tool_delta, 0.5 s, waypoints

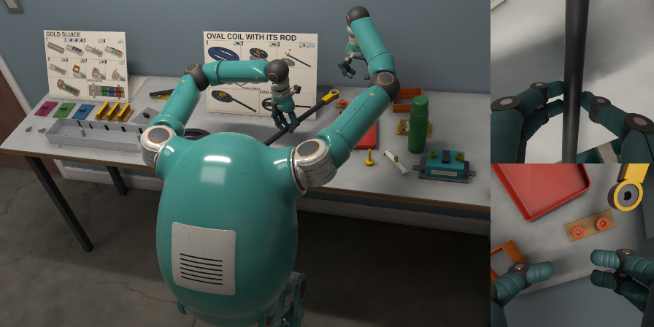R 220 1109 1514, 0 100 -1, -83 0 56, 35, tips 0 -27 130, 12 25 131, -12 25 130. L -46 1149 1344, 3 100 1, 66 -1 -75, 13, tips 0 15 144, 12 -15 146, -12 -14 146. Base. Camera 1234, -11 69 72, 99 16 0

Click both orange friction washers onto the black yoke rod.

R501500499500500500500t500501500i500500500m500500500 L499500499500500500487t500472485i500523489m500523489 B498500500
